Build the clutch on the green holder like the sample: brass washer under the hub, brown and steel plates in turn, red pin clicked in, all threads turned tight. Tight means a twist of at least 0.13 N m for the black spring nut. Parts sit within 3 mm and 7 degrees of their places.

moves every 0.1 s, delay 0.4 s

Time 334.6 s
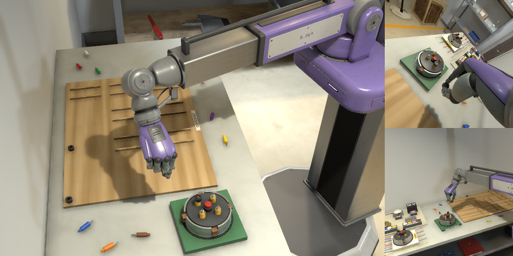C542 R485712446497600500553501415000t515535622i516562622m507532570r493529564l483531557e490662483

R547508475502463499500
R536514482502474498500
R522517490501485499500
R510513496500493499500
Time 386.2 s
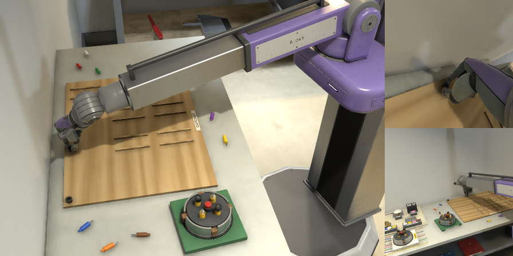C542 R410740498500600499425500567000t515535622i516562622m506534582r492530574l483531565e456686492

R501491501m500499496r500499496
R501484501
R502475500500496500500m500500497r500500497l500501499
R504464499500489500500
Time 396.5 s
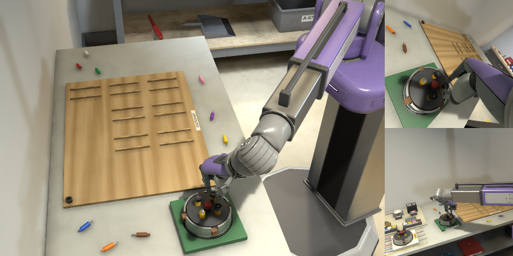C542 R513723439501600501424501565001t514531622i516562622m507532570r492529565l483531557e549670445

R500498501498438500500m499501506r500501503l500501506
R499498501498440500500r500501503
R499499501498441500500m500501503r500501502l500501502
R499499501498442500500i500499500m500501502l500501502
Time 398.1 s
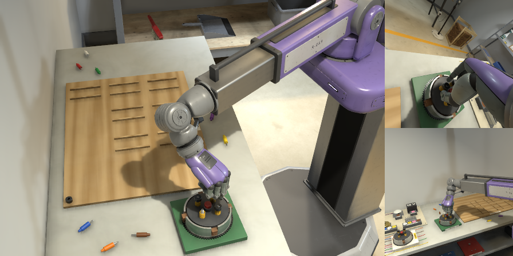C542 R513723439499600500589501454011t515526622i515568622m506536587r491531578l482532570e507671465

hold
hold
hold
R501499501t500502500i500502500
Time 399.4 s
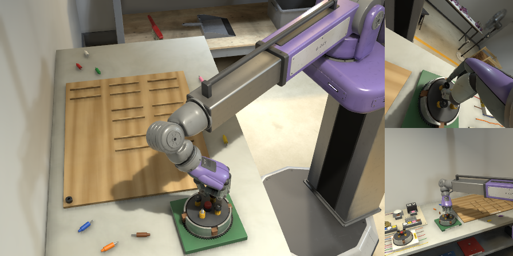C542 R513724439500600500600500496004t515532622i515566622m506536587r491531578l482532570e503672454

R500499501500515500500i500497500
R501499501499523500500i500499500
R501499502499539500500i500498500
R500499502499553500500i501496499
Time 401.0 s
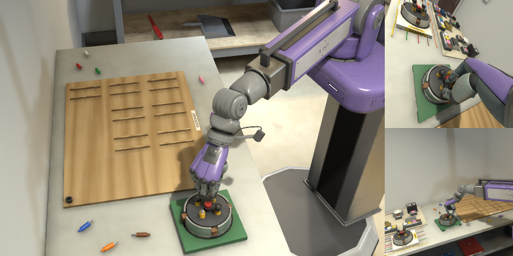C542 R513724439502600501452502412000t514534621i517560622m506534582r492530574l483531565e540671482

R500498500501564502500t506516494m500499496r500499496l500501499
R500498501502564501500
R500499501501564501500m500500497r500500496l500501499
R500499500501564500500
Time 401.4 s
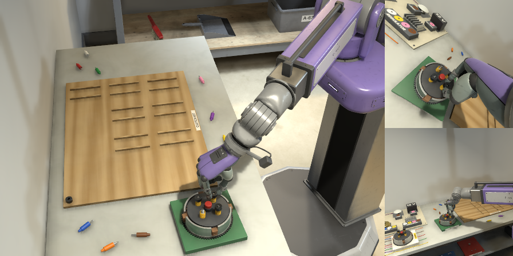C542 R514724439502600499402502481000t513534621i518560622m507532576r492529569l484530560e552671472

R500498500501564500500
R500498500501563499500m500501498r500501498
R500498500502549499500
R500498500502526499500
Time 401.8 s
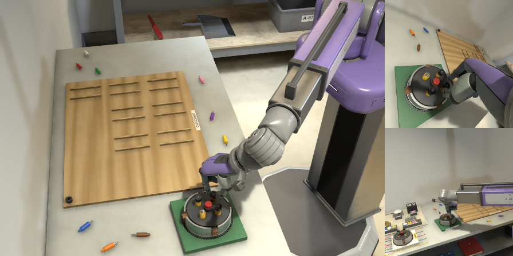C542 R513724439500600498421501562000t514534622i518560622m507531572r492528566l483531558e551671450

Rt506517493i501482494r499500498
hold
Rt506514495i501485496
Rt502508498i501491498r500500499l501500500
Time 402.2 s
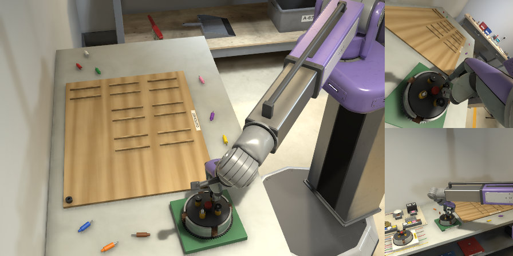C542 R513724439499600499479501598000t514534622i518560622m507532570r492529565l483531557e537672434

R500498501500498500500t500502499i501497499l501500500
R500498501500494500500t498500500i501500500r501500500l500500501
R500498501500487500500t499500500i501500500r500500501l500500501
R500497501499476500500t499499500i500499500r499500500
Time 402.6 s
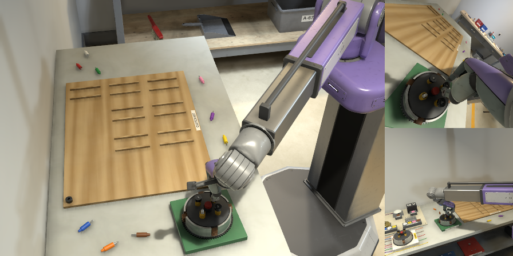C542 R514724439499600500486500599000t517534622i516561622m507532570r492529564l483531557e535672433

R500496501499459500500t500499500i499500500r499500500
R501496501500445500500t500496499i500502500
R501497502500438500500t500494500i500505501m500500503r500500503l500500502
R501498502500436500500i499505500m500502511l500500508
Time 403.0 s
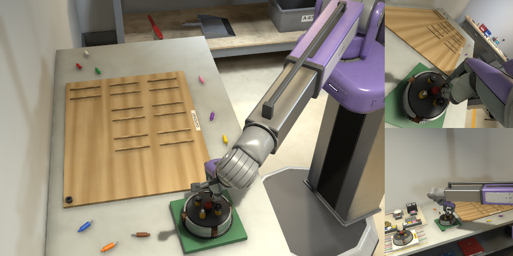C542 R513724439500600500474500597000t516533622i517563622m507532570r492529565l483531557e537672434

R500499502499435500500m500501508r500502508l500500505
R500499501499436501500m500500508r500502507l500501508
R501499501498436501500m500501506r500501505l500501505
R501499502498436500500r499501505l500501506
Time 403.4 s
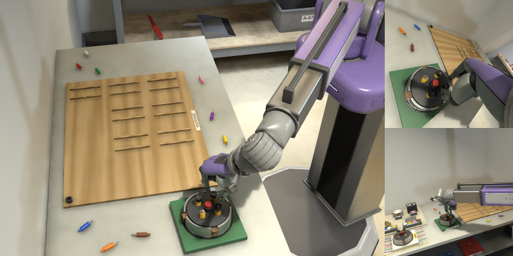C542 R513723438501600500423501564004t516529621i516565623m507532570r492528566l483531558e549670446

R500499502499438500500m500501503l500501502
R499499502499440500500m500501503l500501502
R499499502498442500500m500501502l500501502
R499499502498441499500m500502502
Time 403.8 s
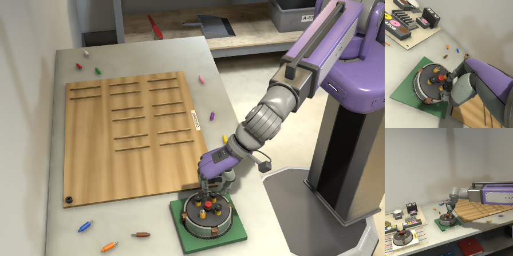C542 R514723438501600501404501472009t515527622i515568623m507534582r492530575l482531567e554670468

R499499501498440499500
R499499500499438499500
R499498500499435499500
R499498501499435498500
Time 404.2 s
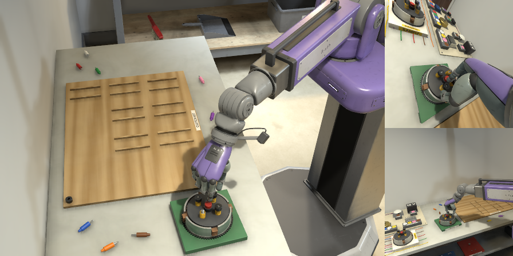C542 R514723439500600502453502412010t515526622i515568623m507535586r491531578l482532569e543670482

R499498501499435498500
R500499501500436498500
R500500501501435499500
R500502501501436499500
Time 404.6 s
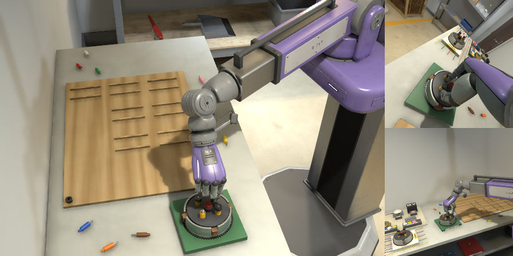C542 R514723439499600501535502406011t515526622i515568623m507536586r491531578l482533570e523670480

R500502501501453498500
R500500501501477498500
R500499502501494499500
hold
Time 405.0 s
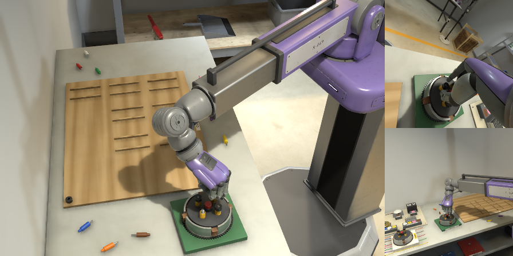C542 R513723439498600500594501466011t515526622i515568623m507536586r491531578l482533570e506671464

R501499501
R501499501500500500500
Rt499501500i500498500
Rt500504500i501495499
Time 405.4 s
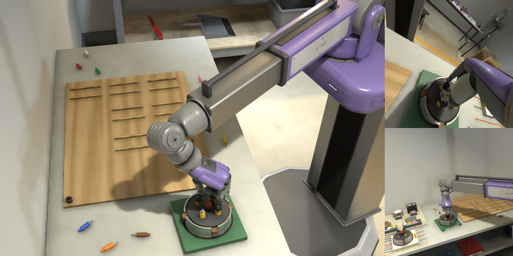C542 R513724439500600500600500496011t515526622i515568623m507536586r491531578l482533570e504672453

Rt500505500i501494499
Rt500505500i500497500
R501498501499501500500t500504500i500501500
Rt500504500
R500499501500501500500t499504500i500498500
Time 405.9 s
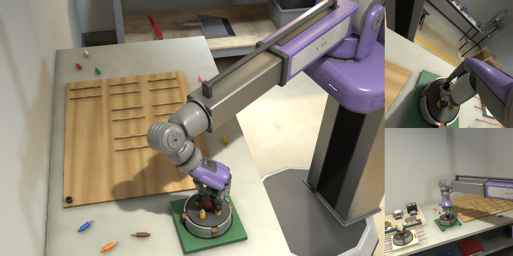C542 R513724439500600501600500497009t515528622i515566623m507536586r491531578l482533570e504672453

R500499501500501500500t500499500i501496499
R500499501500502500500i501495499
R501499501500504500500t500505498
R500499501500506500500t501513496i501490498m500499497r500499497l501499498
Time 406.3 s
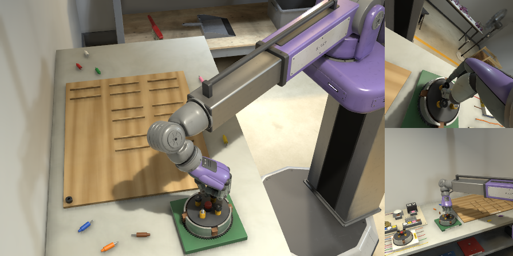C542 R514724439500600500600500496003t515532622i516564622m507536586r491531578l482533570e504671454

R500499501500512500500t502517494i502485496m500498496r501499496l501499496
R500499502500520500500t502516494i502485496m500498496l502499496
R501499502500534500500t502516494i502484495m500498496r500499496l502499496
R501499502499549501500t502517494m500498496r500499496l501499496
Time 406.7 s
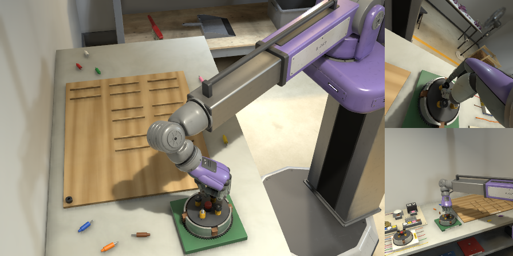C542 R514724438500600500600500494002t515532622i516562622m507536586r491531578l482533570e504672454

R501499501499560501500t503518493i503482494m500499496r500499496l501499496
R500499501499564500500t503519493i503483495m500499496r500499496l501499496
R500499501499563500500m500499496r500499496
R501499502499563501500m500499496r500499496l500500498
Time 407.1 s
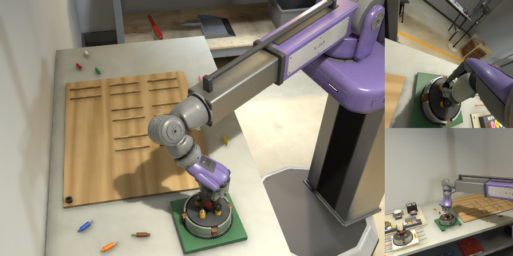C542 R513724438500600501594500467000t514534622i516561622m507534582r492530575l483531565e505672461

R501499501500563501500m500499496r500499496
R501499501500564501500
R501499501499562501500t505519493m500500497r500500496l500501499
R502499501499560502500
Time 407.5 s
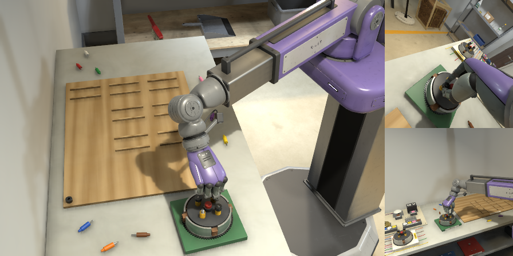C542 R513724438501600501540501408000t514534622i517560622m507532577r492529570l484530560e518671478

R502499501500557502500
R501499500500558502500m500501498r500501498
R501499500500559501500
R500499500501561501500
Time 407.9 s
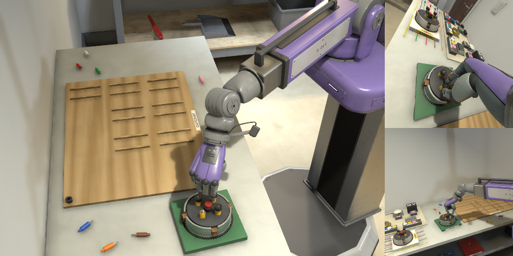C542 R513724439502600501457502410000t513534622i517560622m507532573r492528567l484530558e539671483

R500499500501563501500t506519493r500500497
R500499500501563501500
R500499500501564501500
R500499500502564500500
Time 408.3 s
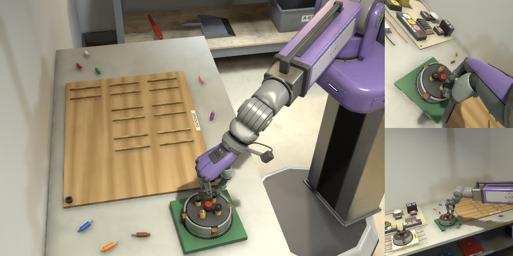C542 R514724439502600499406501466000t513535622i517560622m507533570r492528565l483531557e552671473

R500499500502564500500
R500499500501564499500
R500499500501554499500
R499498500501532499500
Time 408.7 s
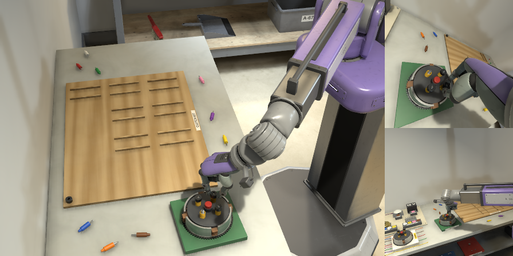C542 R514724439501600498407501538000t514535622i517560622m507533570r492528564l483531557e552671452

R500498500501513499500
Rt506518492i502483495
R500499501
Rt505516494i502486496l501500500
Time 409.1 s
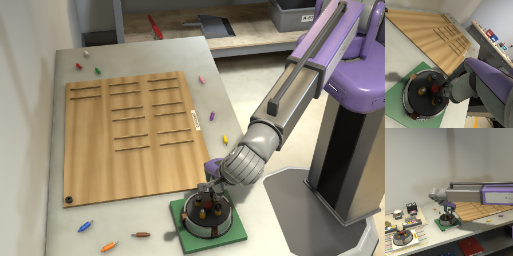C542 R514724439499600498467501595000t514535622i517561622m507533570r493528564l483531557e538671435

R500499500501498500500t501507498i501494499r500500499l501500500
R500499500501495500500t498500500i501500500r500500501l500500501
R500498501500488500500t499499500i500501500r500500501l500500501
R500497501500480500500t499499500r499500500
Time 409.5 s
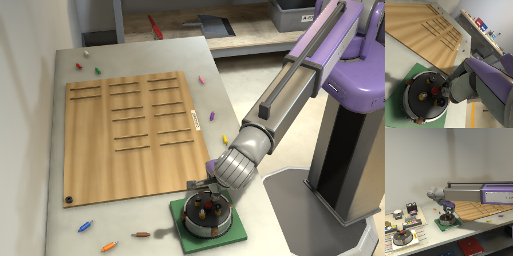C542 R514724439500600499486501599000t515535622i516561622m507533570r493528564l483531557e535671433

R500496501499465500500t500499500r500500499
R500496501500449500500t500498500i500501500
R501496502500439500500t500494500i499504501m500500503r500500502l500500502
R501498501500436500500t500493500i499507501m500500507r499501506l500500506
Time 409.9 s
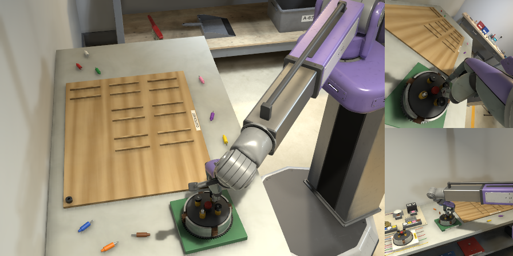C542 R514724439500600500482500598000t515534622i517563622m507533570r493528565l483531557e536672434

R501499501499435500500i499505500m500502511l500499507
R500499502499435501500t500498500i499502500m500502507r499502509l500501508
R501499502499435501500m500501503l500501505
R500499502499436500500m500501503r500502504
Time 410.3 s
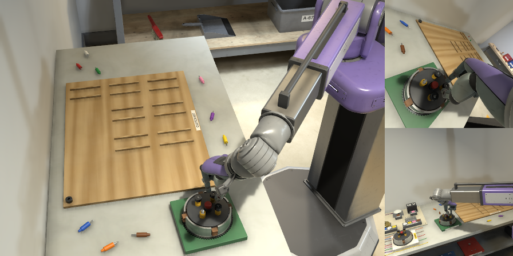C542 R513723438501600500428501569003t515531622i516565623m507533571r493528565l483531557e548670444

R500499502498438500500i500499500r500501502l500501502
R499498502498440500500m500501503l500501504
R499498502498441500500m499501503r500500501
R499499501498441500500m499501504
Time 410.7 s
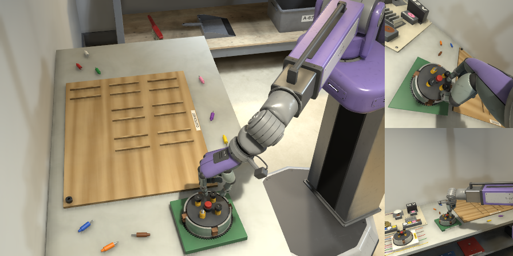C542 R514723438501600501401501489011t515526622i515569623m507534580r492530575l482531566e554670466

R499499501498440499500
R499499501499438499500
R500499501499436499500
R500499501499435499500
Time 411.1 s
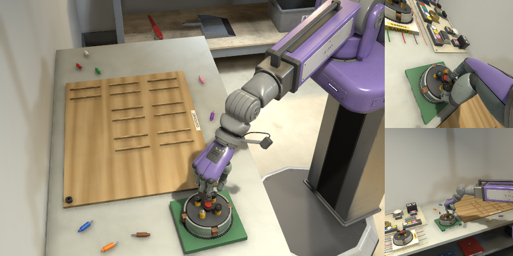C542 R514723439500600502440502420011t515526622i515569623m507535583r492531578l482532569e544670481

R500498501500435498500
R499498501500436498500
R500499501501436498500
R500502501501435499500
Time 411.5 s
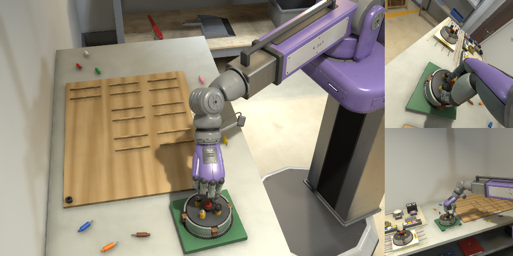C542 R514723439498600501518501402011t515526622i515569623m506536586r492531578l482532570e525670481

R500503501501446499500
R500501500501469498500
hold
hold
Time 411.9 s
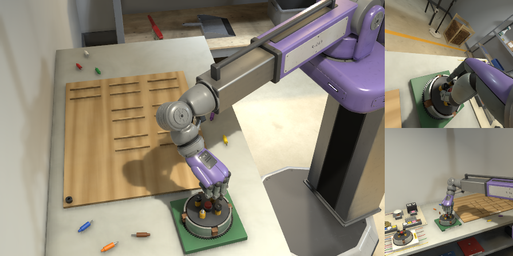C542 R514723439499600500587501450011t515526622i515569623m506536586r492531578l482532570e507670466

R501499502500500500500
hold
hold
R500499501t500502500i500498500
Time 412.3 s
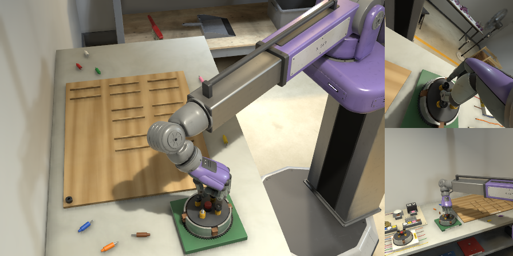C542 R513724438500600500600500496011t515526622i515569623m506536586r492531578l482532570e504672453

Rt500506500i500494500
hold
R500499501500501500500t500506499i501495499
Rt500505499i501495499
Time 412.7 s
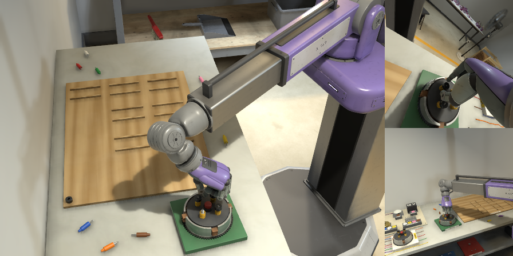C542 R514724439500600500600500496011t515526622i515568623m506536586r492531578l482532570e504672453

R500498501500501500500t500500499i500499500
R500498501500501500500t500506498i500497499m500500499r500500499
R500498501500503500500t501512496i501490498m501498496r500499496l501500497
R500499502500505500500t502517494i502484496l501499496
